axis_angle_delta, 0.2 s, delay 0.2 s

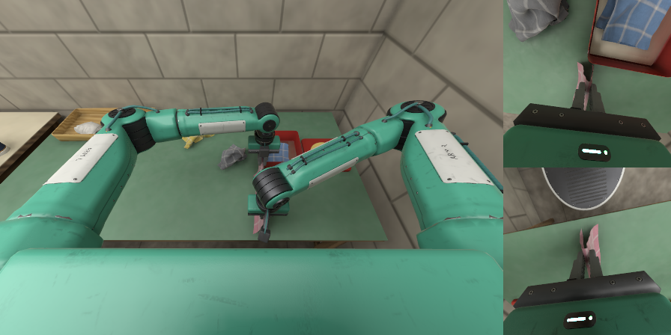R 320 -44 120, 5 1 -100, 0 100 1, 10. L 539 -42 122, -6 1 -100, 0 -100 -1, 10. Base. Head 0 54. Camera 129 0 661, 58 0 -81, 0 -100 0

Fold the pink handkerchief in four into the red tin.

right position: -0.2 -0.5 2.8; rotation: -0.76 0.65 -0.01 0.2; gripper: 0.6
left position: -0.2 -0.5 2.8; rotation: 0.42 0.90 -0.07 0.1; gripper: 0.5
base: 0.0 0.0 0.0
